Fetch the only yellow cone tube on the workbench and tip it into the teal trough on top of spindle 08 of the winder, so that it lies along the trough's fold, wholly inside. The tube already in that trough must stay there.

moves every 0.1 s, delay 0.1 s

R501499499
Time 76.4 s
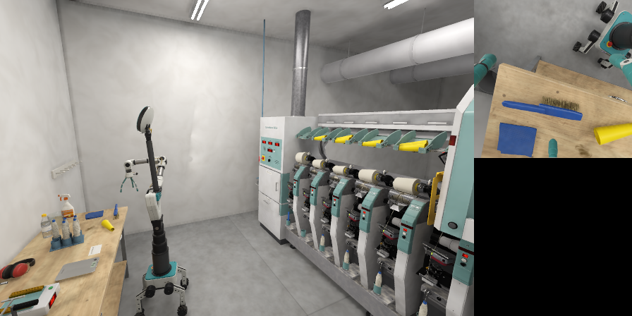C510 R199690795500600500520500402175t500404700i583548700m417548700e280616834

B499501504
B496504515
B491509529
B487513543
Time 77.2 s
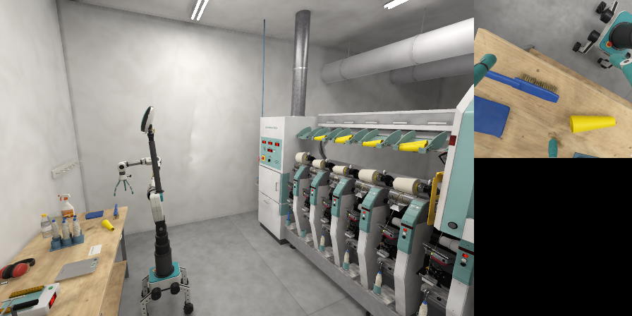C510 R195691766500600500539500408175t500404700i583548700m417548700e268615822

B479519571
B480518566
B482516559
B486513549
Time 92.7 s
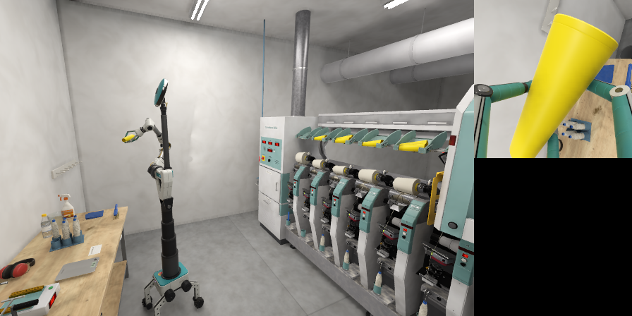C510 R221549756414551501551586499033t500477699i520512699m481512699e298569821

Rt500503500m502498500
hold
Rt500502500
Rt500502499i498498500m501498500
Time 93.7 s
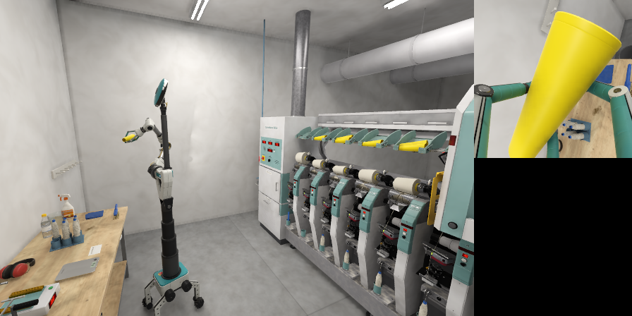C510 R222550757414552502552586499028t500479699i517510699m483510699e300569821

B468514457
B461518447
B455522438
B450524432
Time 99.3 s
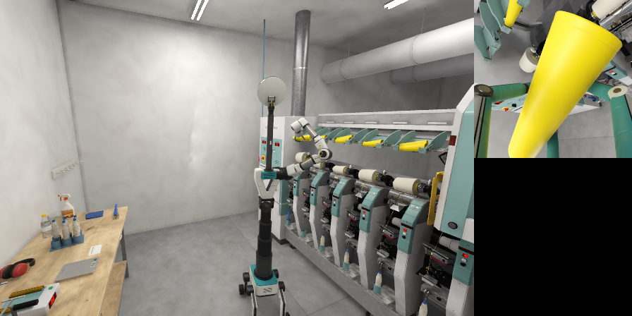C510 R666549770545551573473586457027t500479699i517510699m483510699e680568671

B505471463
B506462452
B507455443
B507450436
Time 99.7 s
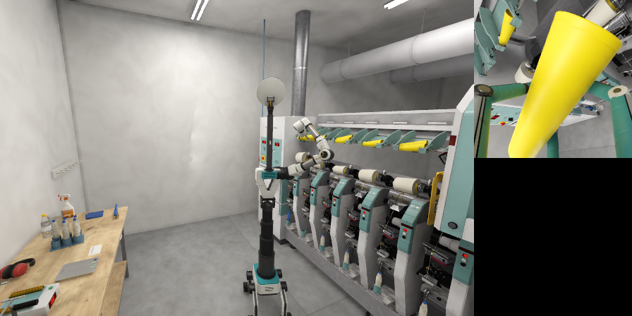C510 R685549761555551566468586461027t500479699i517510699m483510699e692570659

B507447431
B507446427
B507445424
B506444424
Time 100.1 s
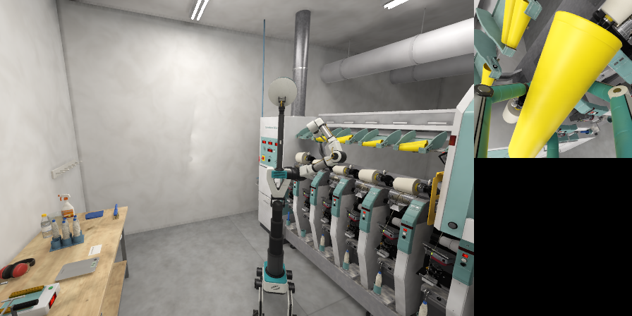C510 R717550744566552555460586467027t500479699i517510699m483510699e701570644

B506444426
B507447430
B507452436
B506458444
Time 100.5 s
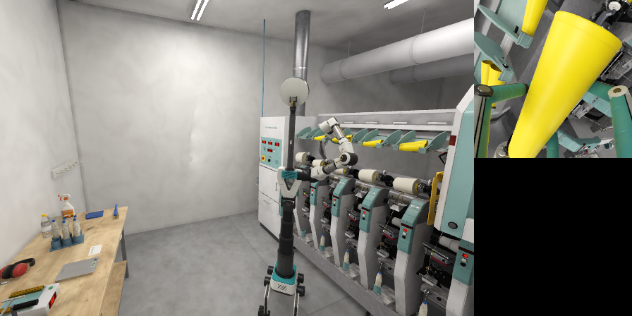C510 R748550710577551537453586478027t500479699i517510699m483510699e708569616

B505465453
B504473464
B503481475
B502490487
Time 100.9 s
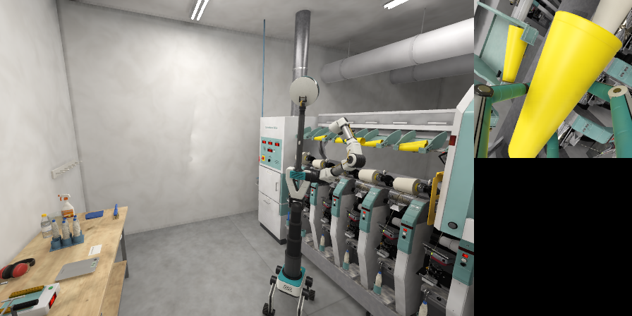C510 R761550690582552526451586485027t500479699i517510699m483510699e708568604

hold
hold
hold
hold
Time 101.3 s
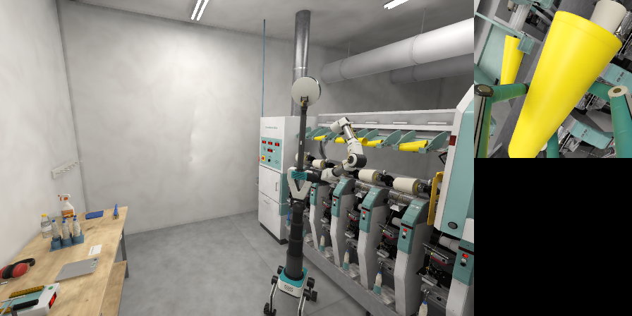C510 R761549689582551525451586485027t500479699i517510699m483510699e707568604

hold
hold
R509491508e510496506
R514481517e519486516
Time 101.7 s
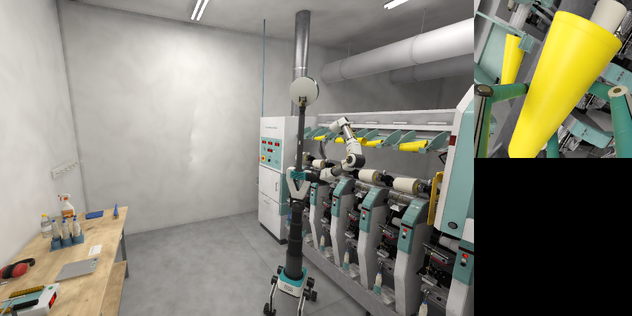C510 R761549689582551525451586485027t500479699i517510699m483510699e709569603

R523472528e521477525
R531468535499500501500
R539467537498499503500
R544467537498498504500e529473540
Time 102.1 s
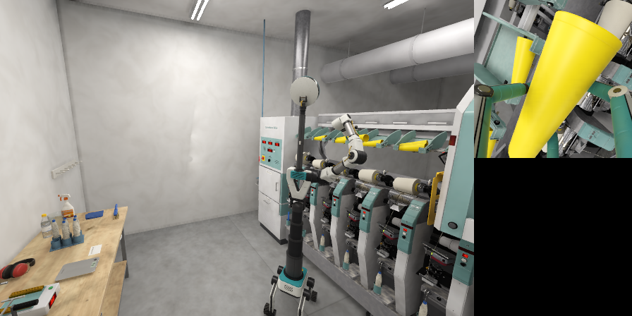C510 R769542695582552525450585485027t500479699i517510699m483510699e713561611

R549471536498497506500e534476543
R554476536498497507500e533478544
R557481535497497508500e527479545
R556484533497497507500e525481547
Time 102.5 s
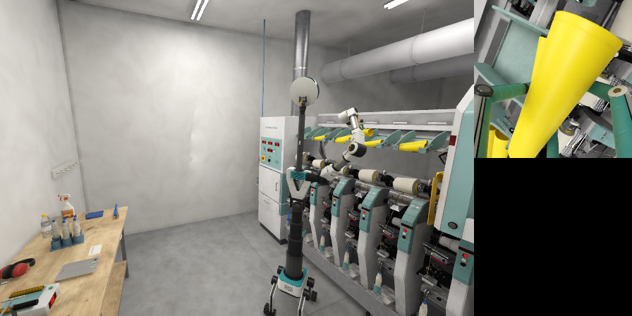C510 R785532708577559526444581481027t500479699i517510699m483510699e722551626

R556488532497497507500
R557493532497497507500
R557499531497497508500
R556504528497498508500
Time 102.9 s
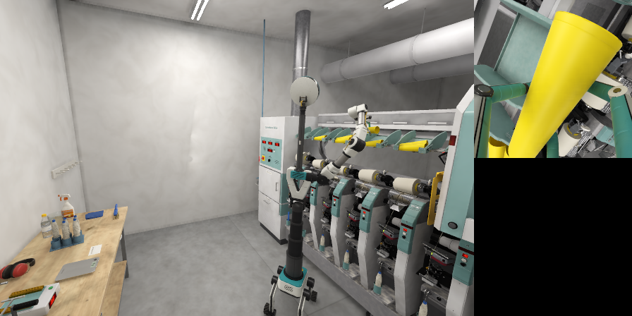C510 R807529720568569526436573475027t500479699i517510699m483510699e732543649

R549508523498498506500
R540510519498498505500
R531512514499498503500
R524512511499499502500
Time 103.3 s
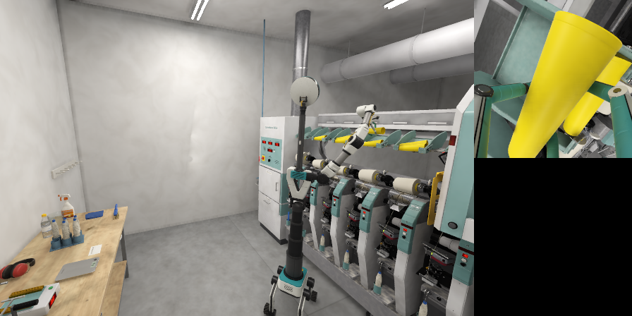C510 R824532729561575525430566471027t500479699i517510699m483510699e739542665

R520514509500500501500
R519516508500500501500
R517520508
R515521507
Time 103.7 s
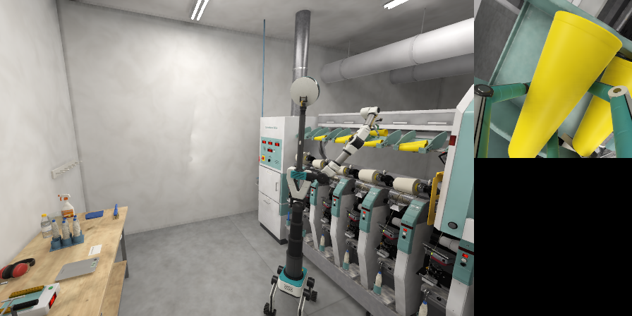C510 R831537732559577525429564470027t500479699i517510699m483510699e743544668

R511520505
R507516504
R502509502
hold
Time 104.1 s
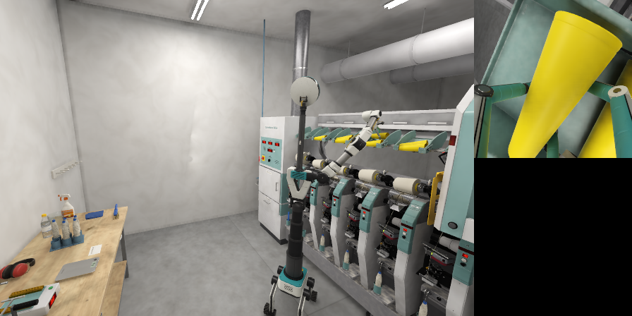C510 R837545734559577525429564470027t500479699i517510699m483510699e746547667

hold
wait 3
R497498499
R496498497
hold
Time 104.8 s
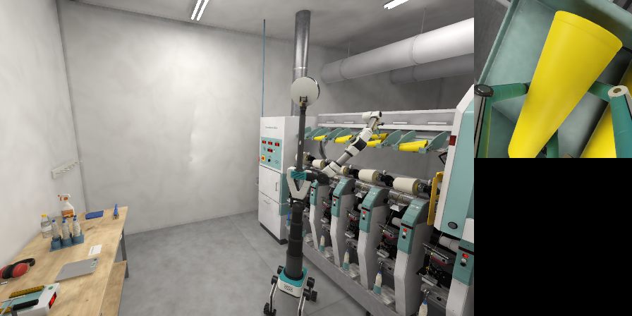C510 R837546734559577525429564470027t500479699i517510699m483510699e746547666

R496498497
hold
hold
Rt500502500i499499500m501500500
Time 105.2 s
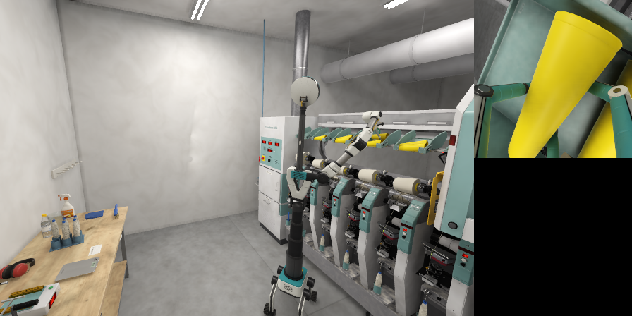C510 R837546733559577525429564470027t500479699i517510699m483510699e746547665

Rt500498500i503501500m497502500
Rt500485501i513507501m487508501
Rt500475501i523513501m477513501
Rt500476500i521512500m479512500
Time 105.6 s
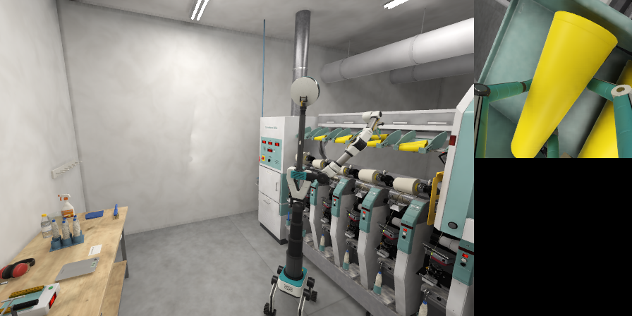C510 R837546733559577525429564470057t500464700i530517700m470518700e746547665

Ri513507500
Ri506503500
hold
Ri502501500
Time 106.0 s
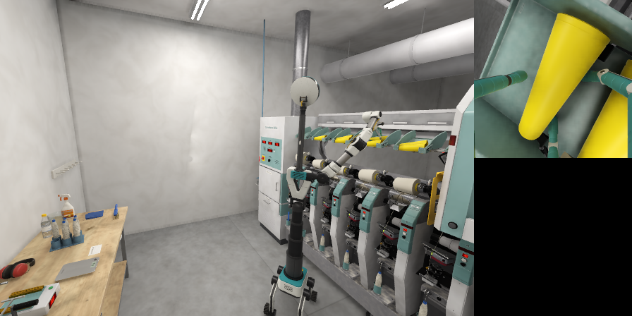C510 R836545733559577525429564470085t500451699i542524700m458525699e746547665

R493496500i502501500
R487491500
R483486499500499499500
R482483496i499500500
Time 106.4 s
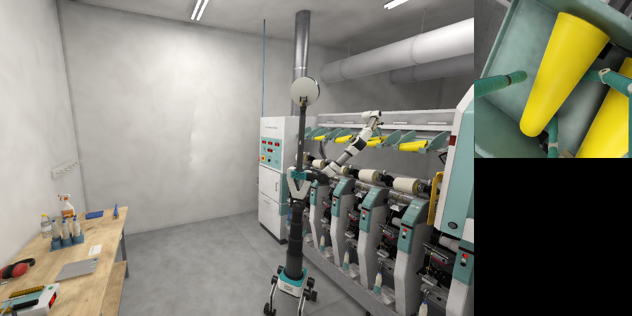C510 R835544734559577525429564470086t500451699i544525700m458525699e745546665

R482483495
R483482493
R482481493
R479478492
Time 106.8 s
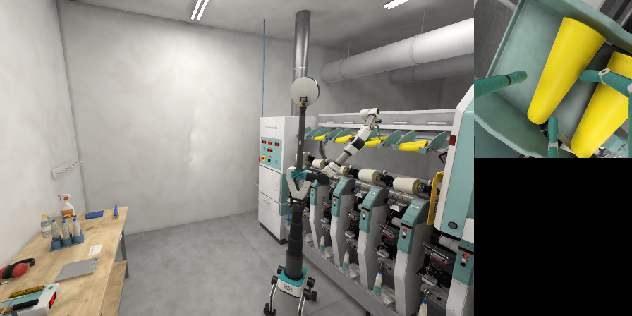C510 R829538732559576526430564469086t500451699i543525700m458525699e741544665

R475475490
R470473487501500498500e491495493
R464473482502500495500
R457475476503500492500t500499500i501500500m499500500
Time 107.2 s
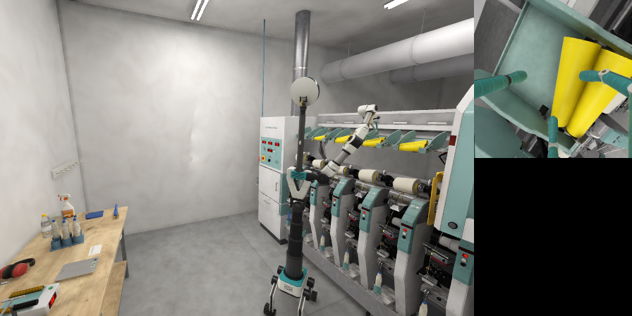C510 R821530729560576526431566470086t500451699i543525700m458525699e738542665

R451480469504500491500t500493500i506503500m494503500
R448485466505500490500t500488500i511506500m489506500
R448491465505500490500t500484500i514508500m486508500
R449497465504500491500t500484500i515508500m485509500
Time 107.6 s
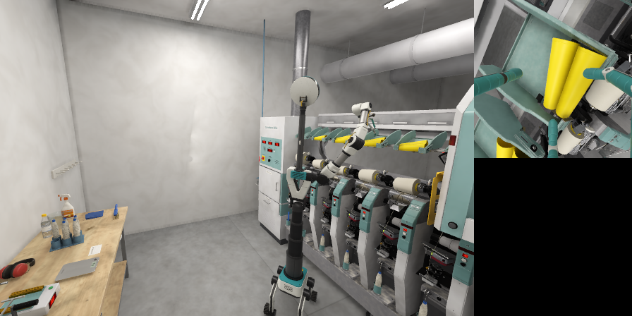C510 R804523717569565530440576474110t500438700i553531700m447531699e729543644

R451502465503500492500t500484500i515508500m485509500e488523449
R453505466503500494500t500484500i515508500m485509500
R459507469502500496500t500483500i514509500m485508500
R465507474t500483500i514509500m485508500
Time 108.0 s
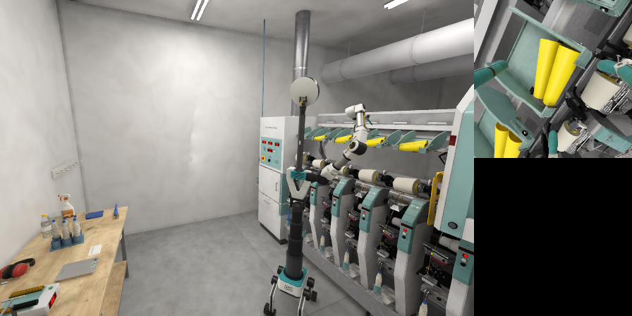C510 R789524705575558533447582477156t500415700i573542700m427542700e724551627

R476505483t500488500i510506500m489506500
R487502492m495503500
hold
hold
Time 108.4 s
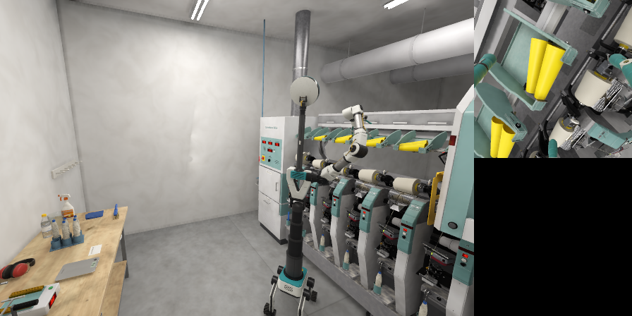C510 R783525701575557533447582477175t500403700i583548700m416548700e722553623

hold
R498499501
hold
R498499503
hold
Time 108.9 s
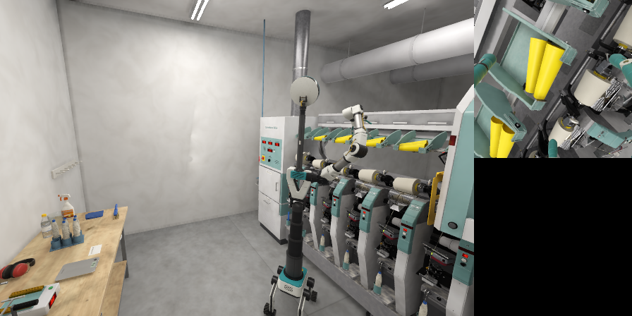C510 R783525701575558533447582477175t500403700i583548700m416548700e722553623

hold
hold
hold
hold
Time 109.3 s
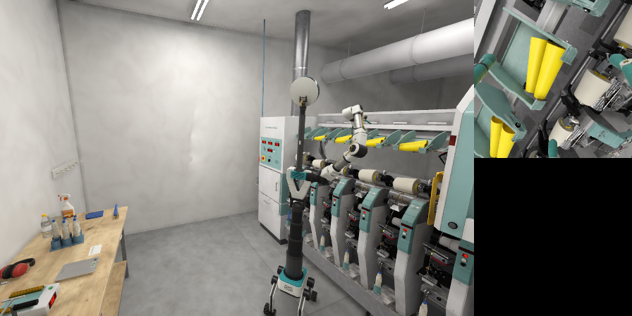C510 R783525701575558532447582477175t500403700i583548700m416548700e722553623

hold
hold
hold
hold
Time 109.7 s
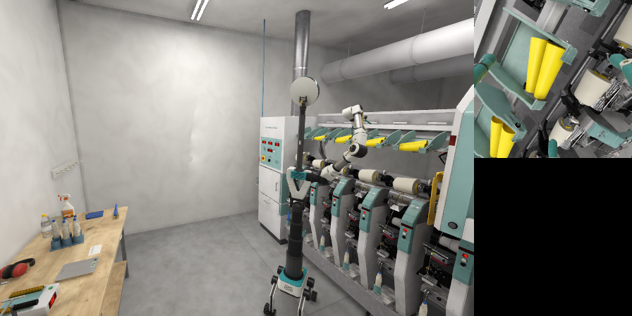C510 R783525701575558532447582477175t500403700i583548700m416548700e722553623

hold
hold
hold
hold
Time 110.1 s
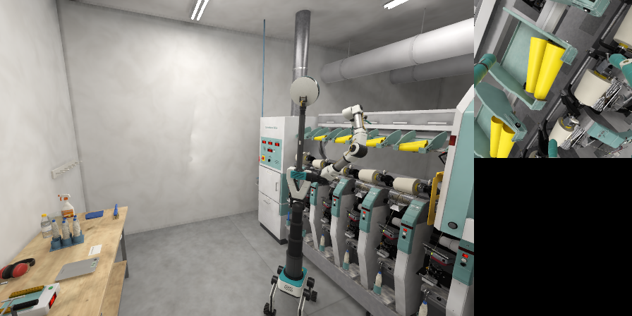C510 R783525701575558532447582477175t500403700i583548700m416548700e722553623

done
